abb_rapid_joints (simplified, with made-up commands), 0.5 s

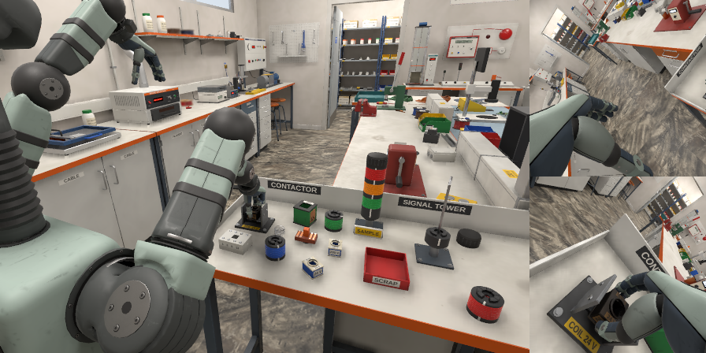R joints 130 -3 28 83 26 -8 -3, 625 -56 50, 0 0 -100, 100 8 0, 39, tips 13 15 104, 20 67 105, 6 67 105, -8 34 52. L joints 153 -6 7 27 70 -86 -62, 526 201 462, 0 0 -100, -100 0 0, 81, tips 13 10 103, 18 -89 104, 3 -89 105, -11 -90 102. Torso joints 654. Base. Camera -110 -464 521, 83 41 -39, 43 -90 -3
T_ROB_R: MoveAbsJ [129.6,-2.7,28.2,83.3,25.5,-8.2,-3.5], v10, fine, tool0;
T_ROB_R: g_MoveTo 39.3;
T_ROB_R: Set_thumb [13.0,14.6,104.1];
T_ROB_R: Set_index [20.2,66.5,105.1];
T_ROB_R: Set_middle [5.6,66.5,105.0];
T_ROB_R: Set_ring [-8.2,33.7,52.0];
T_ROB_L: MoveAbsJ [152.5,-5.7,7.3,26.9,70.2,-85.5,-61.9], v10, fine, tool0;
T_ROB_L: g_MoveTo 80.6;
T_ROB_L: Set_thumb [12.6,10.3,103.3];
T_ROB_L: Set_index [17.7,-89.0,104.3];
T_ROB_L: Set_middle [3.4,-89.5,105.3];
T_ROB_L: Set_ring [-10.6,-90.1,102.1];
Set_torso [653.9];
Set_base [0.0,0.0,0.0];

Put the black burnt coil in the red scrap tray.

T_ROB_R: MoveAbsJ [138.4,3.4,29.0,85.6,26.3,-15.4,-9.3], v200, fine, tool0;
T_ROB_R: g_MoveTo 24.3;
T_ROB_R: Set_thumb [13.8,27.5,101.4];
T_ROB_R: Set_index [19.7,59.1,104.2];
T_ROB_R: Set_middle [5.5,58.0,103.1];
T_ROB_R: Set_ring [-8.2,33.7,48.7];
T_ROB_L: MoveAbsJ [152.4,-5.8,7.5,26.9,70.5,-85.4,-62.0], v10, fine, tool0;
Set_base [0.0,0.1,0.0];
